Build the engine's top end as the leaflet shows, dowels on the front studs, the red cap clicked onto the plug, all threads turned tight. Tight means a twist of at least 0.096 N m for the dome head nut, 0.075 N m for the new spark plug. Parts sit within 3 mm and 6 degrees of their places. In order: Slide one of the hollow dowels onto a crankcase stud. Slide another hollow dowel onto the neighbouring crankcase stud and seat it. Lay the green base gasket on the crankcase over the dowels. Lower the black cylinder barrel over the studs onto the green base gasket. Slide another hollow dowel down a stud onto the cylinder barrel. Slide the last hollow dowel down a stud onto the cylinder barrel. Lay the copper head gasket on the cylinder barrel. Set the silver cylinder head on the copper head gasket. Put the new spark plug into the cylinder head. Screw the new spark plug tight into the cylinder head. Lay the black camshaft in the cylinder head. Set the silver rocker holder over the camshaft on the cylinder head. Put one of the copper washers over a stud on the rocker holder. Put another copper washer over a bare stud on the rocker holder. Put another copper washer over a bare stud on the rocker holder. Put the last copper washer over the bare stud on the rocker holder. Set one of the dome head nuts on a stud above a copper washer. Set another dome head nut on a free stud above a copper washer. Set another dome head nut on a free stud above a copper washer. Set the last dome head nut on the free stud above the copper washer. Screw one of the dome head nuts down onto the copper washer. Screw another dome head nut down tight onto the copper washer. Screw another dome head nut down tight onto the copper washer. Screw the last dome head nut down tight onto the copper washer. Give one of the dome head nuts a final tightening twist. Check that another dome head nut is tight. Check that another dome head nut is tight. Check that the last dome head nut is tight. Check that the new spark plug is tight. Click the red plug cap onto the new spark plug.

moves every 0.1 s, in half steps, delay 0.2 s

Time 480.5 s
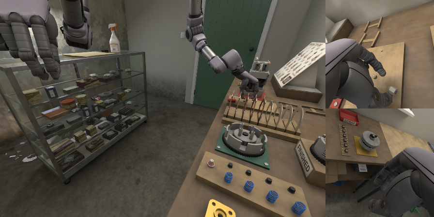C527 R446515317500600500536500407024t515527624i522566626m505566625r489541566l473538560e413500409 L615570421504599485400504501023t515479626i523426627m505457574r489460566l473462559e549493494

hold
Lt500508498
hold
hold
hold
hold
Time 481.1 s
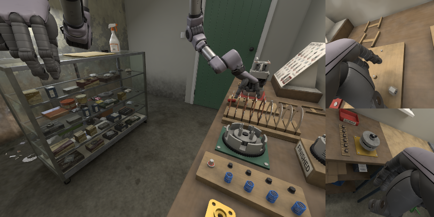C527 R446515317500600500536500407024t515527624i522566626m505566625r489541566l473538560e413500409 L615570421504599485400504501069t515512623i526399626m505457574r489460566l473462559e549493494

L500502500503504499500t500494502i500499500
L500502500503510499500t501491501i500503500
L500504500503516499500t500488501i499506500
L502508501504522500500t500488499i499509500
L500510500505530498500t500489494i499510498
L500512500505538498500t500490489i499510493
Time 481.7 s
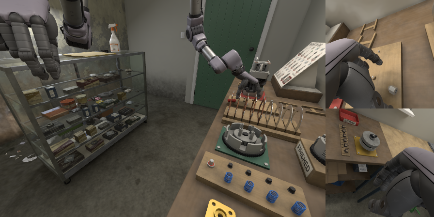C527 R446515317500600500536500407024t515527624i522566626m505566625r489541566l473538560e413500409 L615572421503599487401505513053t515499624i525405626m505457574r489460566l473462559e550492495

L500514500508546497500t500490486i499510489
L500516500510550498500t500490489i499509486
L500514500508548497500t500490494i499509490
L500512500508542497500t500490498i499509495
L499512502507534499500i499510499
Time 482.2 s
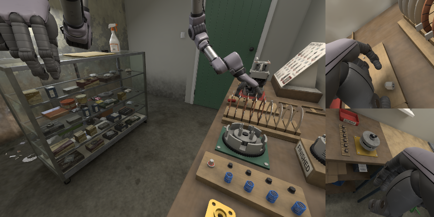C527 R446515317500600500536500407024t515527624i522566626m505566625r489541566l473538560e413500409 L614575421501600494415504552027t515482609i524423611m505457574r489460566l473462559e554490497

L498508499504526500500i499505500
L500506500503518499500t500499500i499505500
L500504500503512499500
Lt500499500
Lt500501500
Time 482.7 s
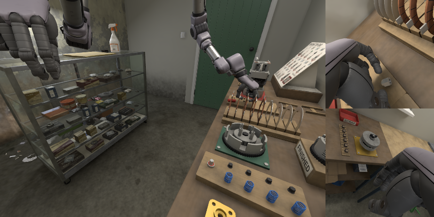C527 R446515317500600500536500407024t515527624i522566626m505566625r489541566l473538560e413500409 L614578422502600498428503569016t515475609i523432610m505457574r489460566l473462559e556489498

Lt500499499i500503499m500500499r500500499l500500499
Lt500501500i500499500m500500501r500500501l500500501
Lt500498500i500499500
Lt500499500m500500501r500500501l500500501
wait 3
L504506497
L505512494
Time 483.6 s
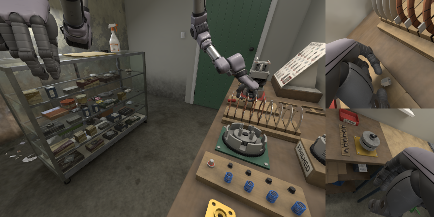C527 R446515317500600500536500407024t515527624i522566626m505566625r489541566l473538560e413500409 L614578422502600498429502570014t516474608i523433609m505457575r489460566l473462560e557489498

L508518488
L510524489500498500500
L508522493
L502518496
L500514500
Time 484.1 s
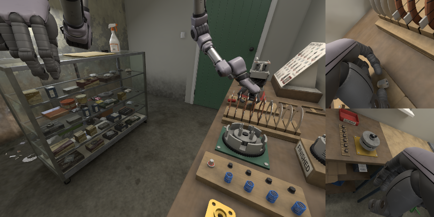C527 R446515317500600500536500407024t515527624i522566626m505566625r489541566l473538560e413500409 L616583419501600498428502570014t516474608i523433609m505457575r489460566l473462560e556492492

L500510500
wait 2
Lt500499501i500501500
Lt500495501i500505500
hold
Lt500496501i500505501
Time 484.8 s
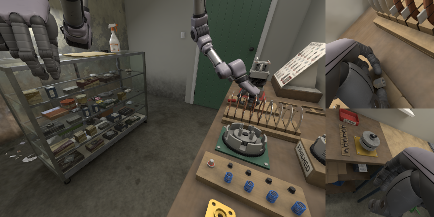C527 R446515317500600500536500407024t515527624i522566626m505566625r489541566l473538560e413500409 L616584419501600498428502570013t516474608i523435609m505457575r489460566l473462560e556493491

Li500505500
Li500505500
L502506501t500497500i500505500
Lt500496500i500505500
Lt500498501i500505500
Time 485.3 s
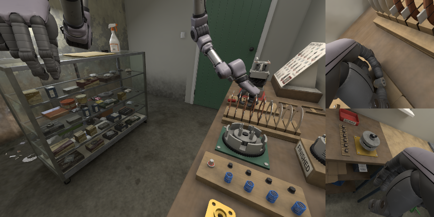C527 R446515317500600500536500407024t515527624i522566626m505566625r489541566l473538560e412500409 L616584419501600498428502570007t516472608i522442610m505457575r489460566l473462560e556493491

L499506502500500500500t500498500i500501499m500500499r500500499l500500499
Lt500496499i500503498m500500497r500500497l500500497
Lt501495498i500503497
L499504502t500494499i499505498m500500497r500500497l500500497
L499500502m500500497r500500497l500500498
L500494500m500500497r500500497l500500498
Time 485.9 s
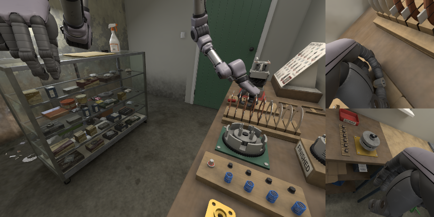C527 R446515317500600500536500407024t515527624i522566626m505566625r489541566l473538560e413500409 L616584419501600498429502570005t516471607i522444609m505457572r489460564l473462558e556493491

L502488501
L502482501t501494499i499505498m500500497r500500497l500500498
L500480500
L498482499t502494498m500500497r500499497l500499498
L500488500
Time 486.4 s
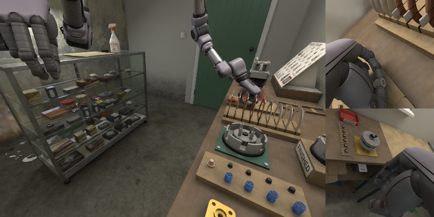C527 R446515317500600500536500407024t515527624i522566626m505566625r489541566l473538560e412500409 L616582419501600498428502570003t515469608i522445609m505457568r489460560l473462555e557492492

Lm500500497l500499498
Lm500499498r500499499
hold
L500498500m500499499r500499499l500499499
L502496501503498499500
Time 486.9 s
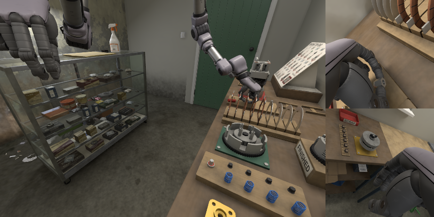C527 R446515317500600500536500407024t515527624i522566626m505566625r489541566l473538560e412500409 L616580419501600498428502570003t515469609i522445610m505456564r488458557l473461552e557491494

L504490505506496496500
L508482506513494493500
L512472511518492491500
L516462513524488488500
L520454517531484484500
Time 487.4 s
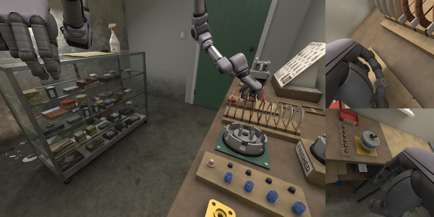C527 R446515317500600500536500407024t515527624i522566626m505566625r489541566l473538560e413500409 L618577421505600505426500567004t515469609i522445610m505455563r488458556l472460551e557491495

L526444520537482481500
L530436524543478477500
L534430526548476475500
L533430528550476476500
L535428529551474474500
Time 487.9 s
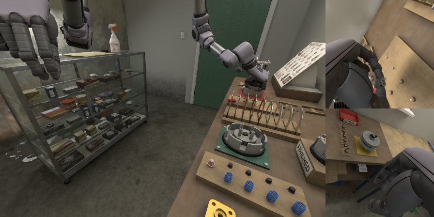C527 R446515317500600500536500407024t515527624i522566626m505566625r489541566l473538560e412500409 L625562428518591538415494553004t515469609i522445610m505455563r488458556l472460551e558492492

L536430530551474474500
L536434527550476476500
L534436526548478477500
L530444524542480479500
L527452523536482482500
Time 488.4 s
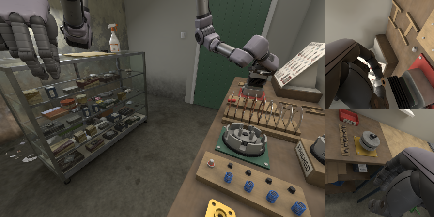C527 R446515317500600500536500407024t515527624i522566626m505566625r489541566l473538560e413500409 L636540438521556580404497527004t515469609i522445610m505455563r488458556l472460551e562496475

L522462518530486486500
L516472513523490489500
L511482510517492493500
L506488505509496496500
L503494504
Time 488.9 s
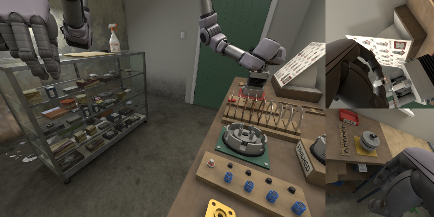C527 R446515317500600500536500407024t515527624i522566626m505566625r489541566l473538560e413500409 L641529443516533593401503516004t515469609i522445610m505455563r488458556l472460551e566496468

hold
hold
hold
B503500503
B511498511
B523496522
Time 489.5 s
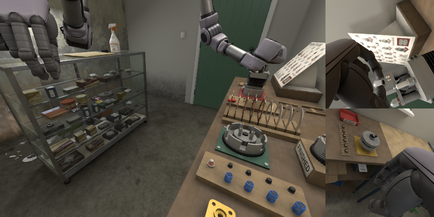C527 R446515317500600500536500407024t515527624i522566626m505566625r489541566l473538560e413500409 L641528444515530594401504515004t515469609i522445610m505455563r488458556l472460551e567496468

L503500495500498500500 B536494534
B546492544
L502498497 B554491551
B559491556
B563491560
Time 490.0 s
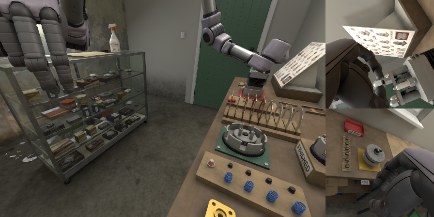C527 R465515297500600500547500412024t515527624i522566626m505566625r489541566l473538560e420500388 L644528445504530595400504503004t515469609i522445610m505455563r488458556l472460551e568496461

B564491561
B562491558
B556492553
B549493547
B539494538
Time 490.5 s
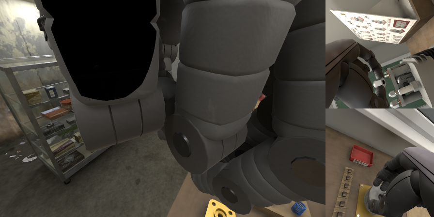C527 R512515262500600500566500425024t515527624i522566626m505566625r489541566l473538560e448500337 L650528449481530593402504479004t515469609i522445610m505455563r488458556l472460551e573496445

B526495525
B515497514
hold
hold
Lt502494497i500504499r500499500
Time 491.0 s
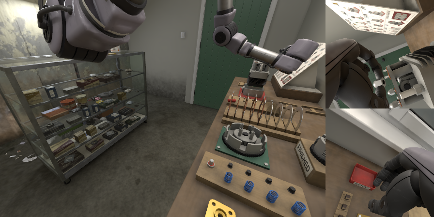C527 R531515252500600500573500431024t515527624i522566626m505566625r489541566l473538560e461500321 L653528450473530591405504470004t515469609i522445610m505455563r488458556l472460551e575496440

hold
hold
hold
hold
L501498502502498499500
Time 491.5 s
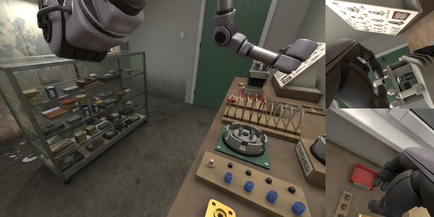C527 R530515253500600500573500431024t515527624i522566626m505566625r489541566l473538560e460500322 L652528451473530592405504471003t516468608i522444611m505455563r488457556l472460551e575496440

L502496506506496498500
L506494511510494497500
L507492515516492495500
L509490521522488493500
L511490527527484492500i499506497
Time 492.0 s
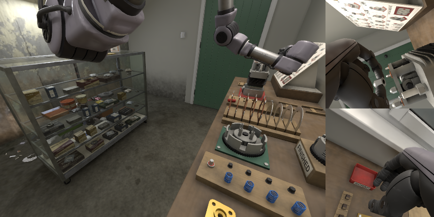C527 R530515253500600500573500431024t515527624i522566626m505566625r489541566l473538560e460500322 L653527453470524592406509467003t516468608i522444611m505455563r488457556l472460551e578496439

L512492529528482491500
L514498527527484492500
L510500523524486494500
L506502518519490495500
L504502512512494496500
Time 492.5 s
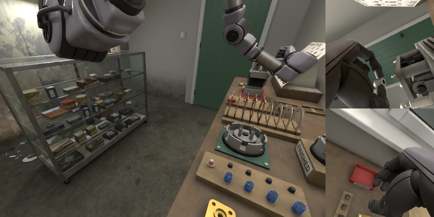C527 R530515253500600500573500431024t515527624i522566626m505566625r489541566l473538560e460500322 L656525460457503590413525457003t516468608i522445611m505455563r488457556l472460551e587493431

L503502508506496498500
L502500503
hold
hold
L500506500498500501500
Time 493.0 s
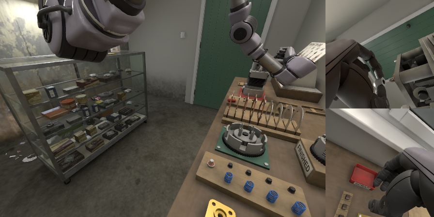C527 R530515253500600500573500431024t515527624i522566626m505566625r489541566l473538560e460500322 L656525462454499589415529456003t516469608i522445611m505455563r488457556l472460551e591492429

L500510500497500502500
L499512498496500505500
L499512498496500505500
L499510498
hold
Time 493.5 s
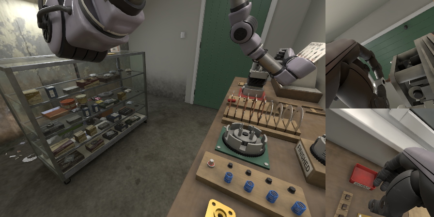C527 R530515253500600500573500431024t515527624i522566626m505566625r489541566l473538560e460500322 L656527462454499589414526455003t516469608i522445611m505455563r488457556l472460551e591492428

L501502502
L501502502
hold
L499502498
L499504498
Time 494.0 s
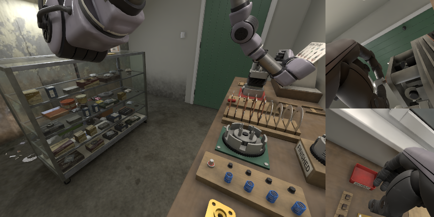C527 R530515253500600500573500431024t515527624i522566626m505566625r489541566l473538560e460500322 L656528462454500589414525455003t516469608i522445611m505455563r488457556l472460551e591492427

L500508500
L501508502
L500506500
L498504501
hold
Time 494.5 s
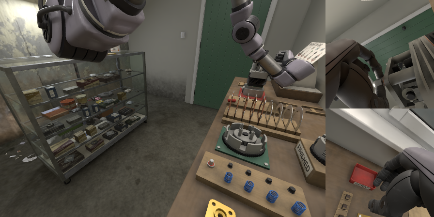C527 R530515253500600500573500431024t515527624i522566626m505566625r489541566l473538560e460500322 L656529462454500589414525455003t515468608i522445610m505455563r488457556l472460551e592492426

hold
Lt501497499i500503498
Lt501500500i500501500
Lt500501500i500499500
hold
Lt500501500i500499500
Lt500502500i500499500
Lt500506500i500495499m500500501
Lt501507500i501490499m500501505r500502504l500501504
Lt501504500i501492499m500502507r500503506l501502505
Lt500500501m500501507r500503507l501502506
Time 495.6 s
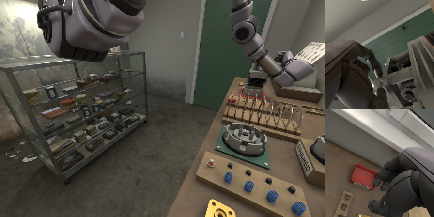C527 R530515253500600500573500431024t515527624i522566626m505566625r489541566l473538560e460500322 L656530462454500589414525455011t515473608i522440610m505455564r488457556l472460551e592492426

L500498500t500498501m500500506r500501506l500501504
L500492500t500497500l500500503
L500480500t500498500l500500502
L500468500m500500501r500500501
L501464492496502501500
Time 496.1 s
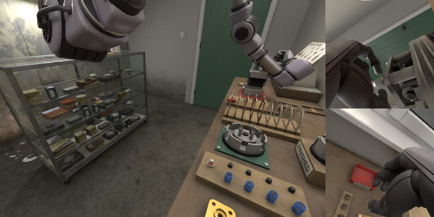C527 R530515253500600500573500431024t515527624i522566626m505566625r489541566l473538560e460500322 L656528462454500589414525455013t515474608i523434610m505457573r489460565l473462559e591492427

L502468476487504503500
L503478458476504506500
L503486445469506509500
L505490431463510511500
L505490418454514513500
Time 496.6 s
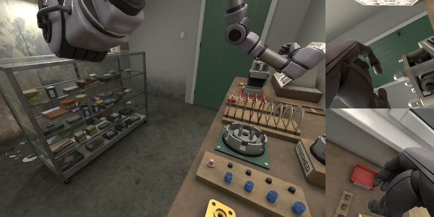C527 R530515253500600500573500431024t515527624i522566626m505566625r489541566l473538560e460500322 L657521454457513589412515455013t515473609i523434610m505457574r489460566l473463559e587494432

L506488410450518514500
L506488407447520513500
L505488402447522513500
L505488405447526513500
L498488406446528512500
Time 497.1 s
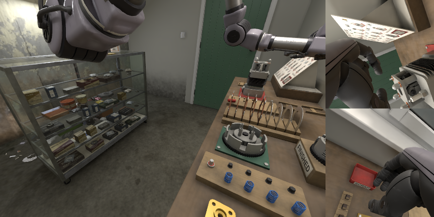C527 R530515253500600500573500431024t515527624i522566626m505566625r489541566l473538560e461500322 L659519429468548581405485472013t515473609i523434610m505457574r489460566l473463559e584496427

L487488409447530510500
L476490410449532509500
L466492413449534506500
L458492413450536504500
L455492416452536504500
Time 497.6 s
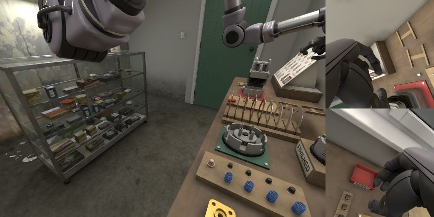C527 R530515253500600500573500431024t515527624i522566626m505566625r489541566l473538560e461500322 L656518405482578560404472508013t515473609i523434610m505457574r489460566l473463559e582497424

L456494417452536504500
L458494419453536501500
L461496427458534497500
L465498436463530498500
L474500450469524499500
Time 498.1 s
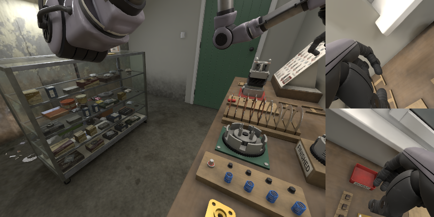C527 R530515253500600500573500431024t515527624i522566626m505566625r489541566l473538560e461500322 L644516379497598521417486554013t515473609i523434610m505457574r489460566l473463559e570500429

L481500462474518500500
L486500473483512501500
L491502482489508499500
L495502491494504499500
L498502497
